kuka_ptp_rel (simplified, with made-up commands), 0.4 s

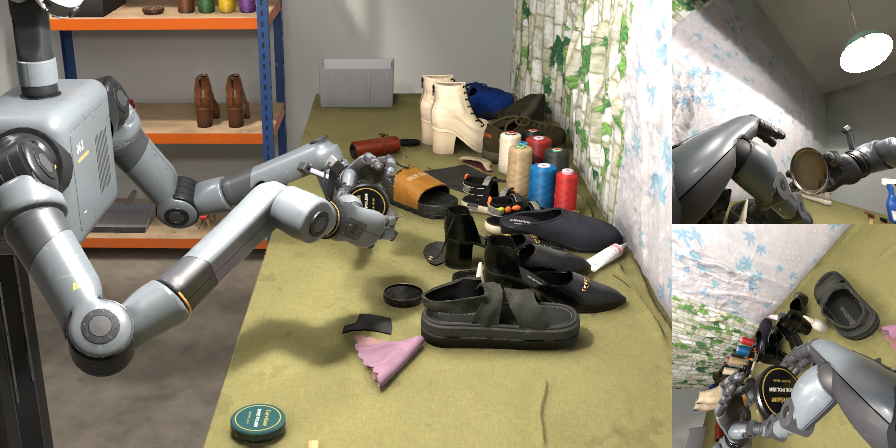R joints 30 40 -27 115 66 -48 103, 604 -3 936, -3 100 -9, 85 -2 -52, 72, tips 17 3 124, 28 91 125, 6 91 124, -13 42 57. L joints 18 24 0 98 120 -52 -33, 599 85 933, 4 -98 -19, -62 12 -77, 96, tips 17 13 122, 29 -106 123, 6 -107 125, -13 -40 66. Torso joints 515. Camera 657 -1593 1538, -6 93 -37, 100 6 -2

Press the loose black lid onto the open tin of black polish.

R: PTP_REL {A1 5.94, A2 1.64, A3 -4.81, A4 -3.18, A5 -2.65, A6 -3.45, A7 -8.12}
R: GRIP(57.0)
L: PTP_REL {A1 -0.77, A2 14.86, A3 -6.00, A4 8.82, A5 -11.41, A6 8.34, A7 15.28}
